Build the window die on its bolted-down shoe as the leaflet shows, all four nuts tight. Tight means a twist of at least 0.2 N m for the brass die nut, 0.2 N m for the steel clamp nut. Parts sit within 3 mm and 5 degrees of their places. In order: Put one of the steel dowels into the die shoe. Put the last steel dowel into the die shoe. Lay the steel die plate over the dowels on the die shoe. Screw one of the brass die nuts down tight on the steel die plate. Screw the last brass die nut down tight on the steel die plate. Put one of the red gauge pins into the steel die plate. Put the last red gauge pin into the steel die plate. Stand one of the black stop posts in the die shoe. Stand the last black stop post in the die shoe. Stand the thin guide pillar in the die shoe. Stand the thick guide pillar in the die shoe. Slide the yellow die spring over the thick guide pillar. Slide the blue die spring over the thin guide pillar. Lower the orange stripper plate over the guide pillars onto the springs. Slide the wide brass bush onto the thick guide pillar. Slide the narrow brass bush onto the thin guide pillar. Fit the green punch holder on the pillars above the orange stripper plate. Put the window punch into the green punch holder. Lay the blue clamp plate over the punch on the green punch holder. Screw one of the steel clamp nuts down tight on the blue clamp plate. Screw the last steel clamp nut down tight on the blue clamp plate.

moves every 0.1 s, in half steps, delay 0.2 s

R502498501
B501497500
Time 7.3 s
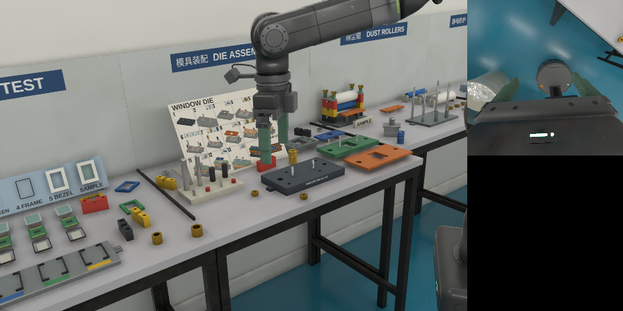C520 R513568446500600500539500592110e598477426

B504490500
B507481500
B511471500
B514462500
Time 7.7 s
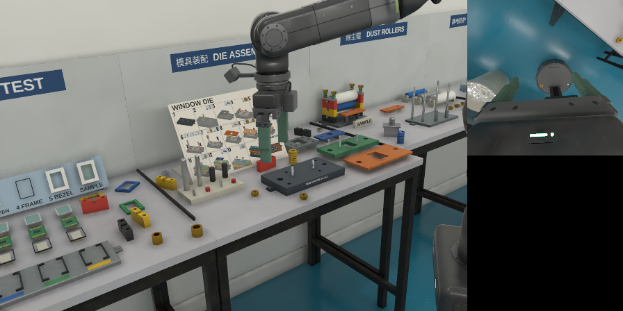C520 R513567450500600500539500592110e598477431

R501500503 B517455500
B520449500
B522444500
B523441500
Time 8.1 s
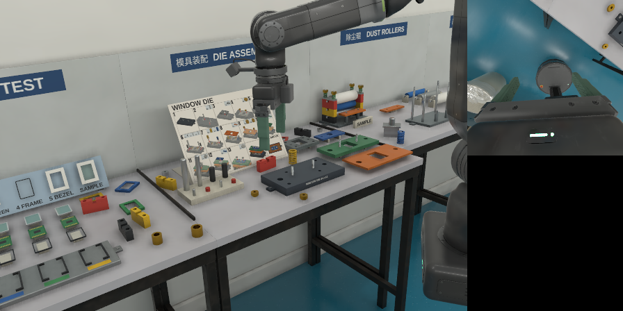C520 R514567471500600500539500592110e599477451

B523439500
B523438500
B523439499
B522441499
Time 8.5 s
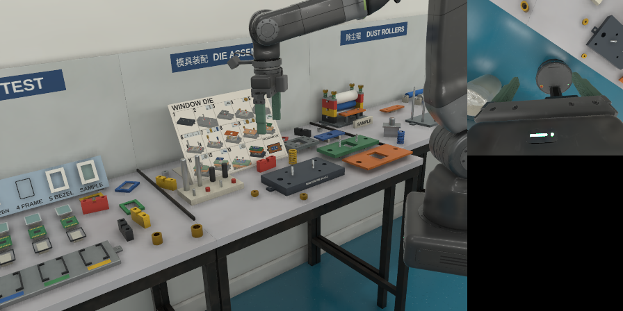C520 R515567500500600500539500592110e600477480

B521445500
B519451500
B516458500
B513465500
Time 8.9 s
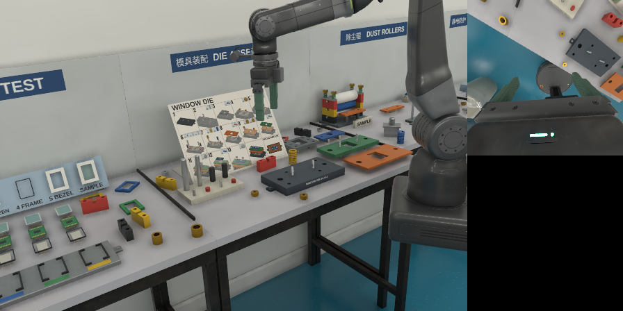C520 R516567527500600500539500592110e601477506

B510473500
B507483500
B503493500
hold
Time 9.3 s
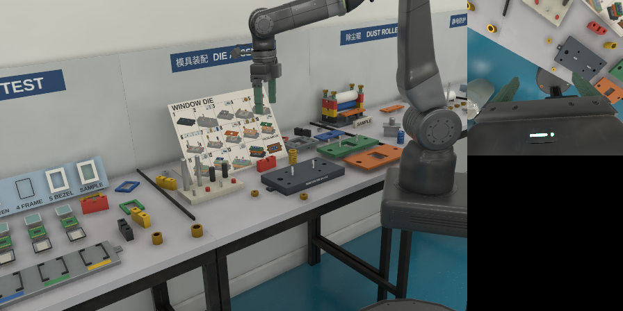C520 R517567540500600500539500592110e601477519

hold
hold
hold
R462520506502510501500
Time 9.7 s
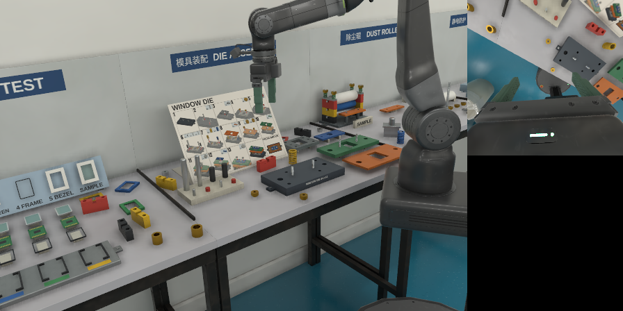C520 R517567539500600500539500592110e601477519

R423540509503522503500
R405550511503526503500
R407546510503526503500
R409544510503524503500
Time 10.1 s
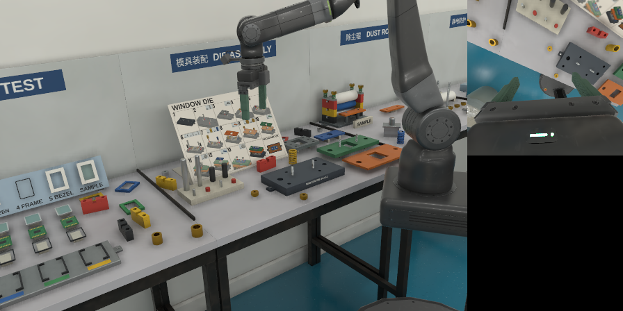C520 R503575541499600502551499586110e587481520

R409544510503524503500
R409546510502526505500
R409546510504526506500
R409544510504524506500
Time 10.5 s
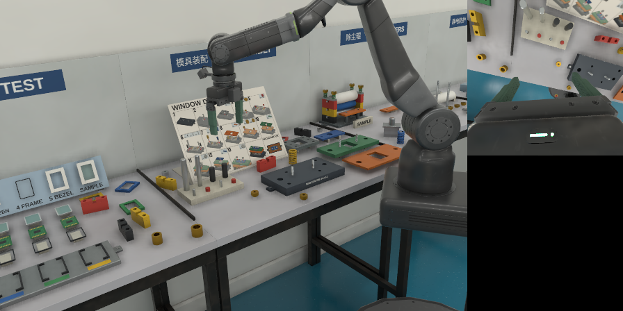C520 R482585543498600504567498574110e567492521

R409544510502524505500
R409544510502524505500
R414544510502524505500
R430534507502520505500
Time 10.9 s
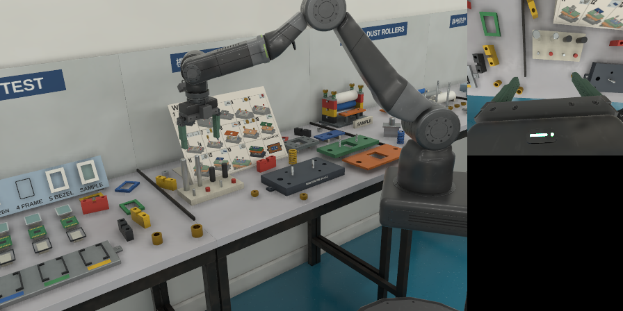C520 R462595546497600507580498560110e550507521

R451524506502514505500
R477510505
R495502502499502502500
R502496501
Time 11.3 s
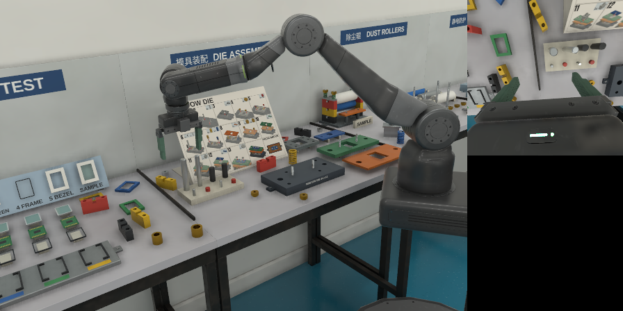C520 R450602547495599509586499551110e540517522

hold
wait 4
R504496501
hold
hold
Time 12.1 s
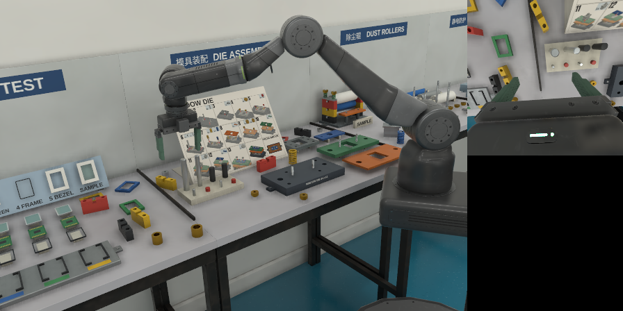C520 R450601547495599509586500551110e540517522

hold
R510518501500500500477
R518538504500500500460
R521546505500500500460
R521546505500500500460
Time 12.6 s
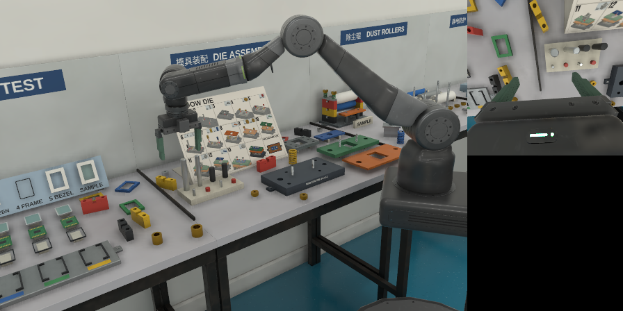C520 R451604547495599509586500551110e540517522

R521550505500500500460
R519554507500500500460
R517558506500500500460
R513560505500500500479
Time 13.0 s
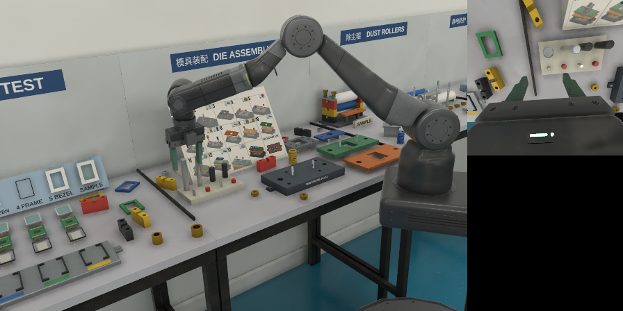C520 R455615548495599509586500551055e540518523

R510546501
R506530500
R502514501
hold
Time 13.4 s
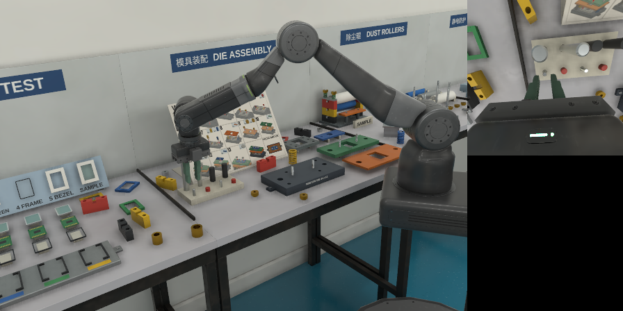C520 R457627549495599509586500551023e537521523

hold
hold
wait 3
R503514499499500502500
R501530498
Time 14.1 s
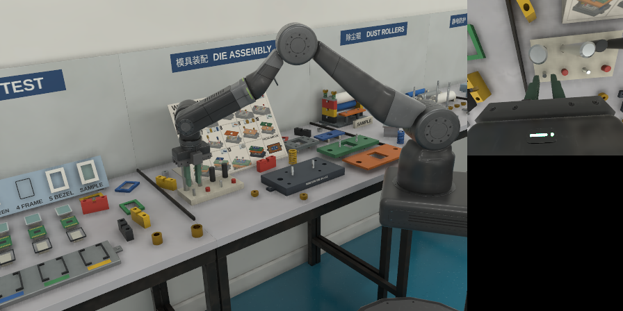C520 R457628549495599509586500551023e537522523

R500534500
R502526501
R504514501
hold
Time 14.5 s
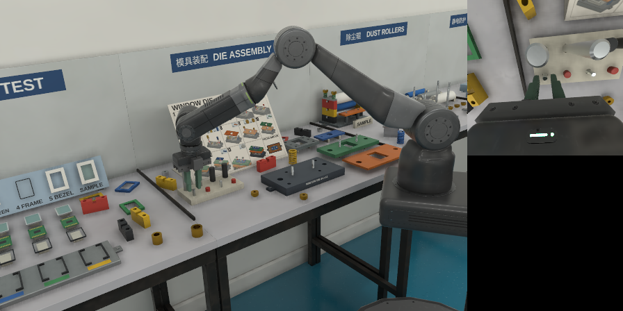C520 R457634549495599509586500551023e535525523

hold
R502498501500500500477
hold
hold
hold
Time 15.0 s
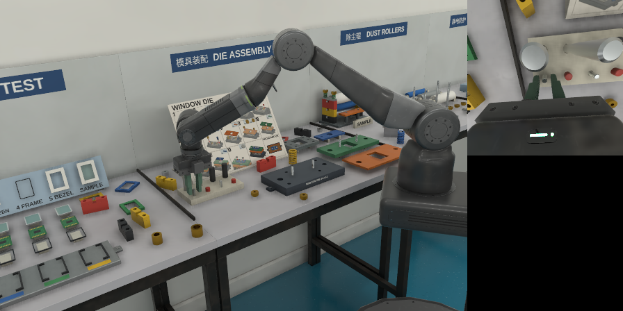C520 R457635549494599509586500551023e535525523

hold
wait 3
R502490501
R502480501
R502470501
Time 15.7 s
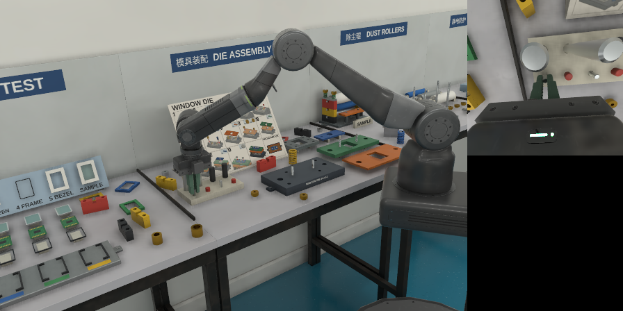C520 R457635549495599509586500551009e535525523

R506460500
R528448506500502500500
R553444512500504500500
R576456519500506500500
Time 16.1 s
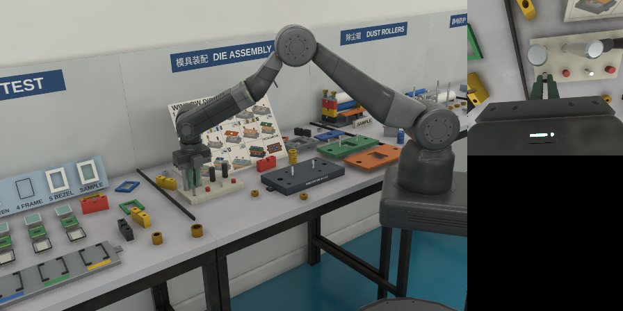C520 R458628549494599509586500551009e539519523

R592476522500508500500
R599486525500510500500
R601490525500510500500
R601492525500510500500
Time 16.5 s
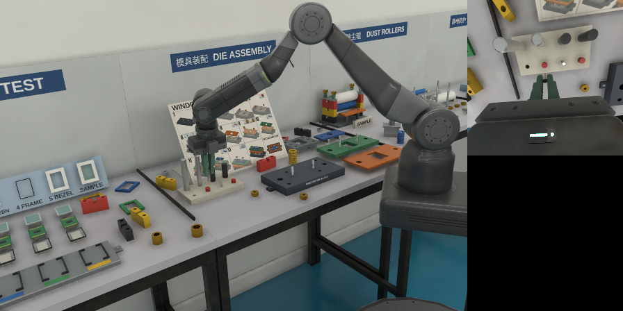C520 R475621553494599509589501546009e551505525

R601492525501510498500
R599492525501510498500
R600492523500508500500
R602492524500508500500
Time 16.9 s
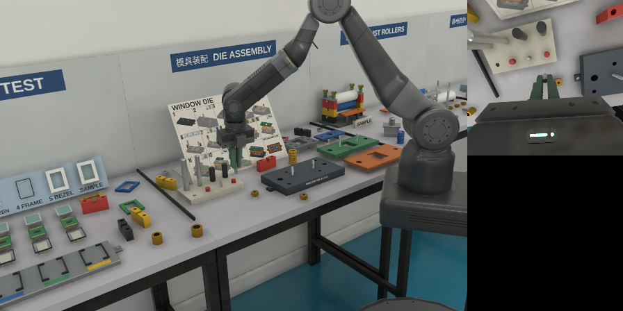C520 R497619559495599510592501539009e563495528

R600492523500510500500
R599492525501510498500
R599492525501510498500
R598494524500510500500
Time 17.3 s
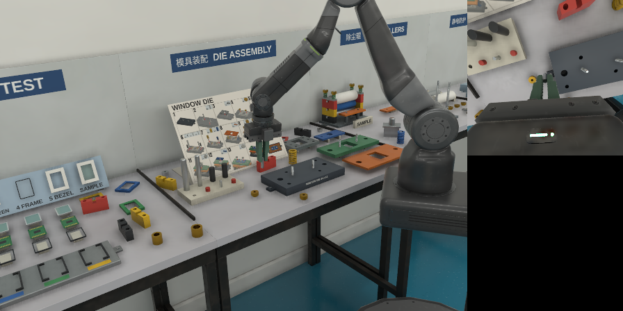C520 R519617564495599510594501533009e576487530

R596496522500508500500
R593498520501508498500
R588502521501508498500
R582508521500508500500
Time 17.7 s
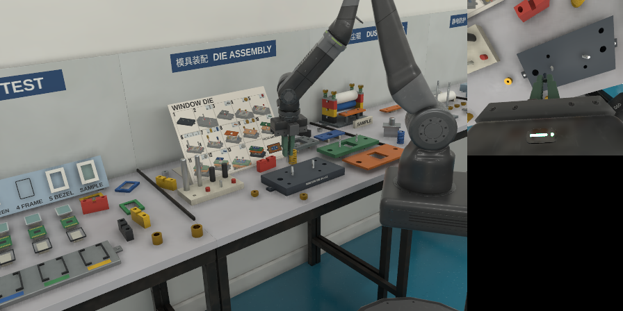C520 R541617569496599510596501527009e587482532

R578514519500508500500
R569524516501506498500
R553532512501504498500
R531532507500504500500
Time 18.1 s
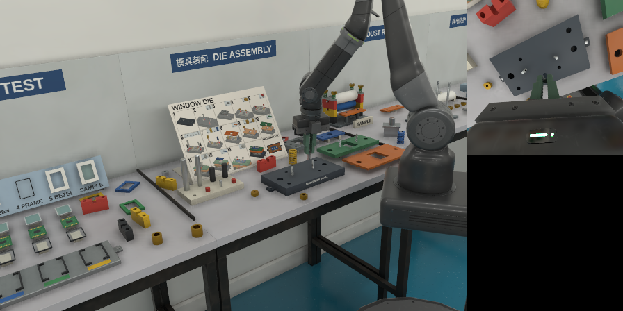C520 R558619574497599510598501521009e592481535

R514526503
R506516500
hold
hold
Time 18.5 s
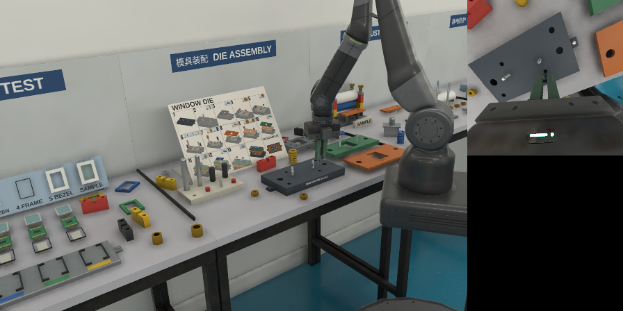C520 R564626575497599510598501519009e588483539

hold
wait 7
R499500497
hold
hold
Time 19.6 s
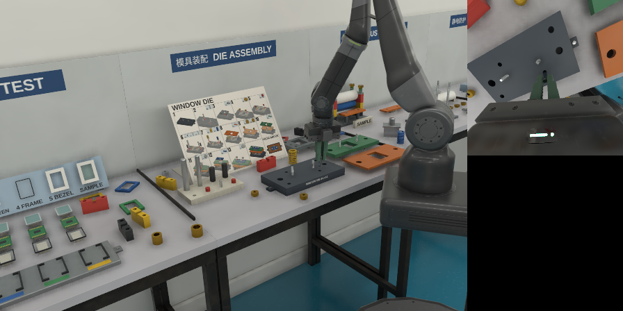C520 R564626575497599510598501519009e588483539

hold
R500504500
R500510500
R500512500
R500512500
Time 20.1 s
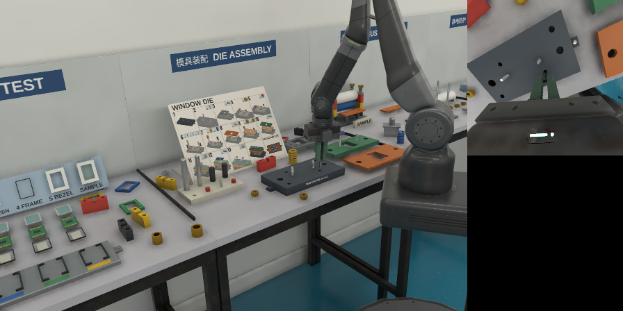C520 R564627575497599510598501519009e587484540

hold
hold
hold
R502504501
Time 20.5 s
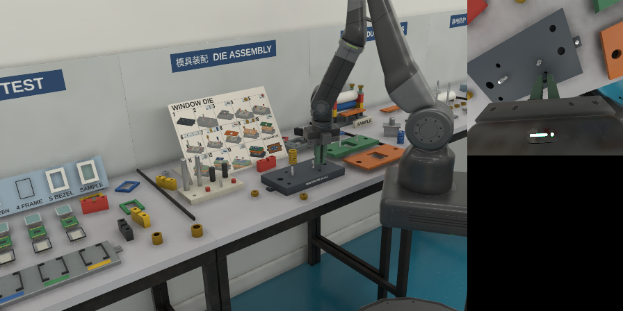C520 R564629575497599510598501519009e585485541

R502510501
R501512498
R501510498
hold
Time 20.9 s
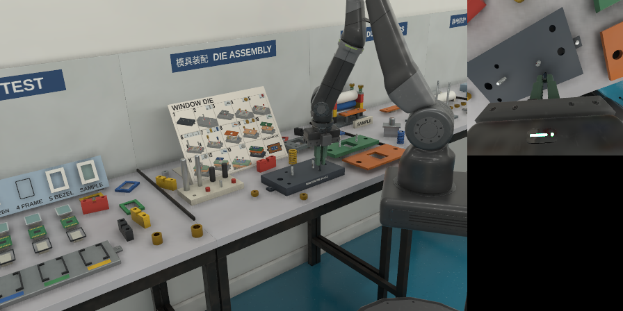C520 R564630575498599510598500519009e583486542

hold
hold
R501510498
R501518498
R501522498
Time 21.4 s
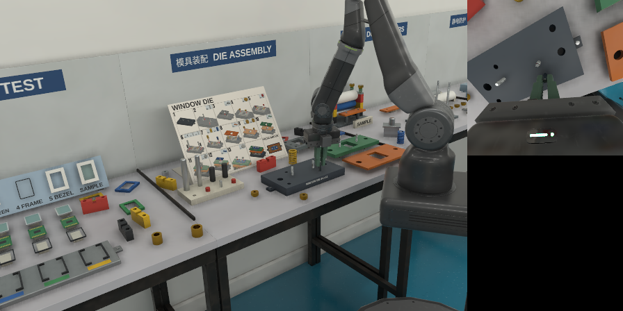C520 R564631575497599511598501519009e582486542

R501522498
R501516498
hold
hold
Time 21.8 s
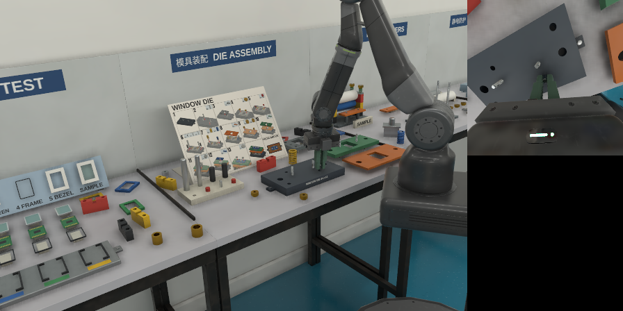C520 R564634575497599511598501519009e579488544

R501514498
R499520497
R499518497
hold
hold
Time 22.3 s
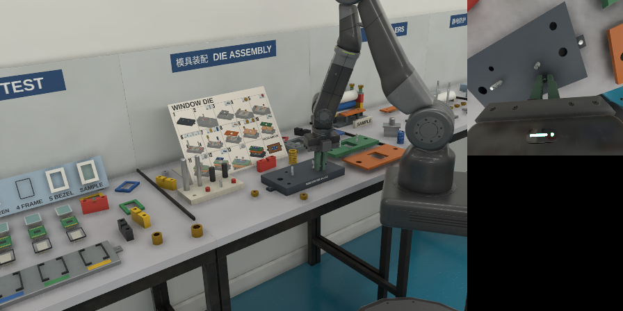C520 R564635575497599511598501519009e578489545

R501504498
R501498498
R501496498
hold
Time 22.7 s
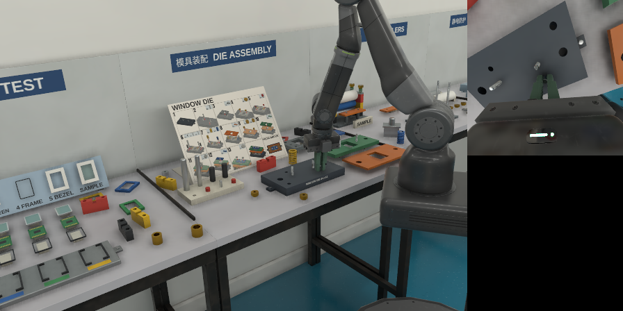C520 R564635575497599510598501519009e578489545

hold
R499496496500500500513
hold
hold
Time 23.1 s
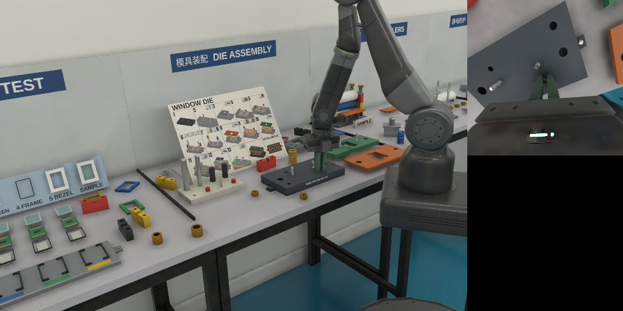C520 R564635575498599510598500519009e578489545

hold
R502500501
R502500501
hold
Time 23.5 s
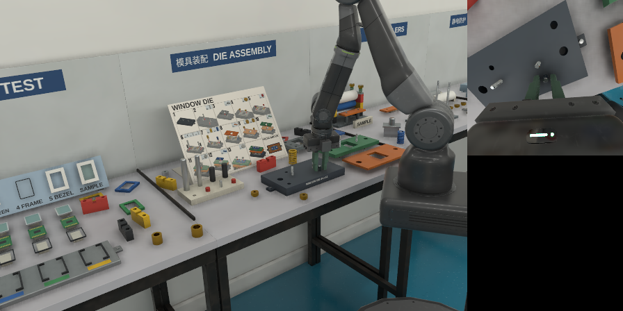C520 R564635575498599510598500519022e578489544

hold
R500454500
R494410498500498500500
R473402492500496500500
R445420489499494497500
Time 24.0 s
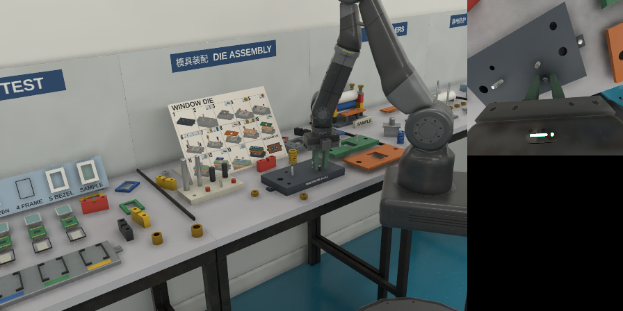C520 R563628575498599510598500519022e588483539

R417454488497490497500
R402486484496488499500
R395506484496488499500
R393510483496486499500
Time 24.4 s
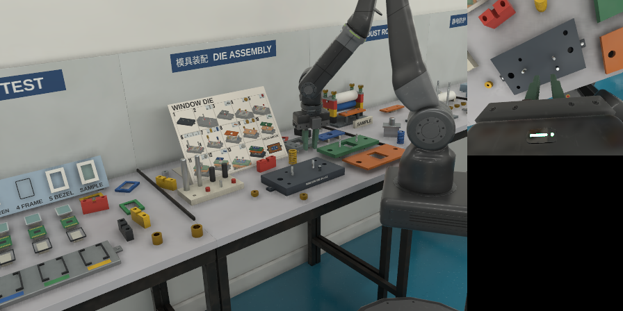C520 R550614573498600509597500525022e590481533

R395510484496486499500
R396510482496488501500
R396510482496488501500
R396510482496488499500
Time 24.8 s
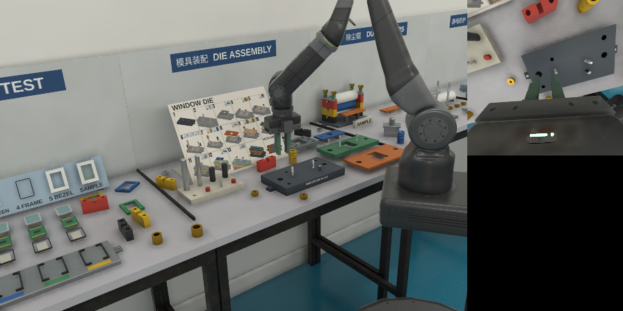C520 R526616569499600506594499534022e575488533

R398510483496488499500
R398510483497486501500
R399510485497488501500
R404512485496488501500
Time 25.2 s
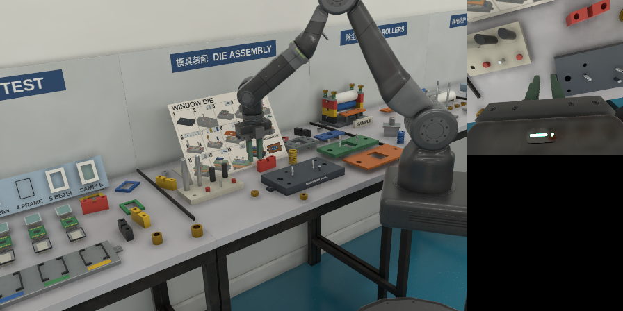C520 R503619565500600503590499543022e561497533

R416524487496490501500
R432534488497492501500
R460534492
R486528497499498502500
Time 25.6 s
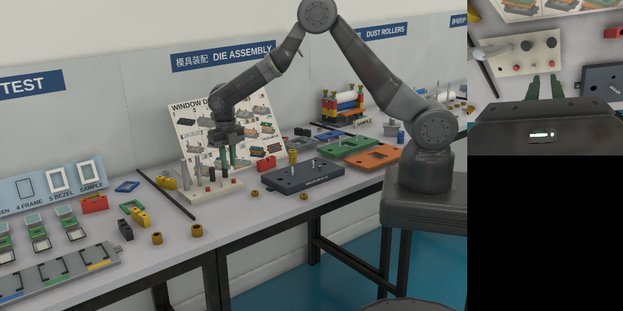C520 R482623562500600500586499550022e548509533

R498516499
hold
hold
hold
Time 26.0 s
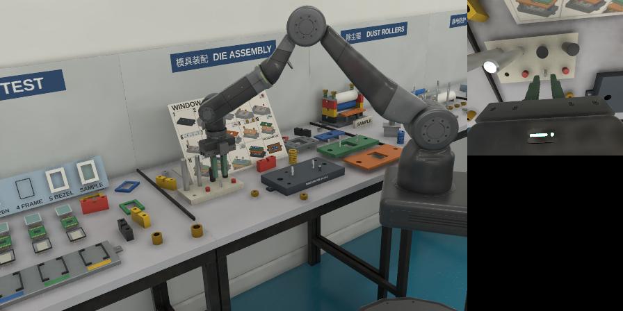C520 R478629561500600500586500552022e546512533

hold
hold
hold
R504498501
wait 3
R502514501
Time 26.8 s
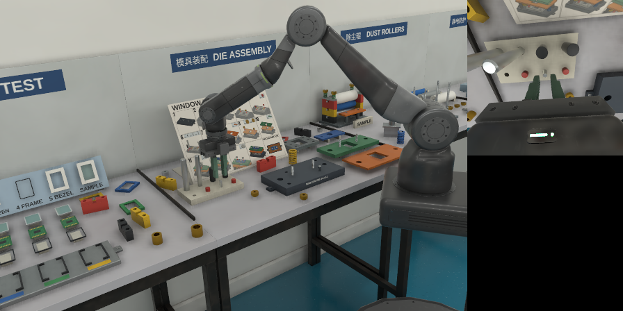C520 R478628562500600500586500552022e546512533

R502528501
R502532501
R503526499
R503514499
hold
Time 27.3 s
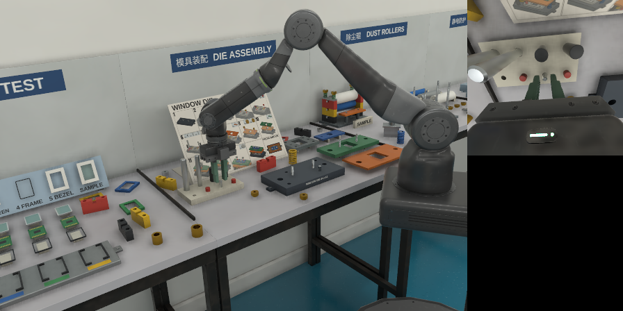C520 R478634562500600500586500552022e543515533

hold
R502498501500500500478
hold
hold
hold
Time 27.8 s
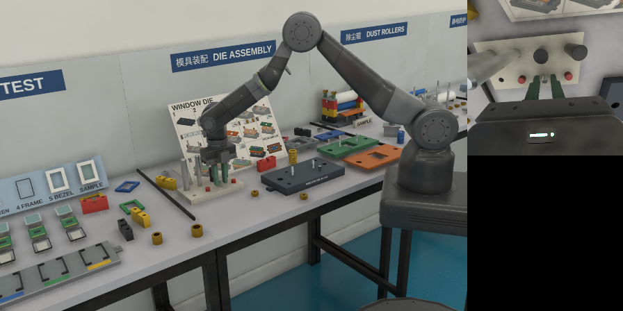C520 R478635562500600500586500552022e543516533

hold
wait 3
R503490499
R503482499
R502470501
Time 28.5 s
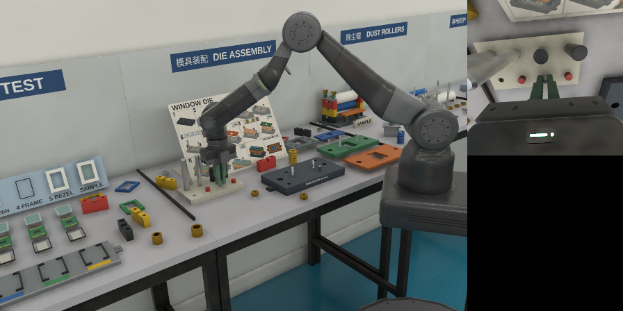C520 R479635562500600500586500552009e543515533

R506462502
R529452508
R556452516
R579466522
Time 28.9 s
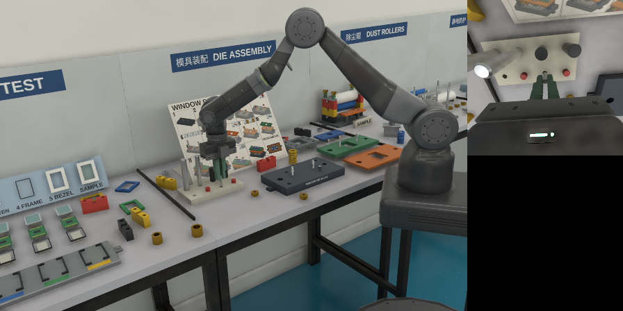C520 R480629562500600500586500552009e548510533

R593484525
R598490529
R601492527
R599494527
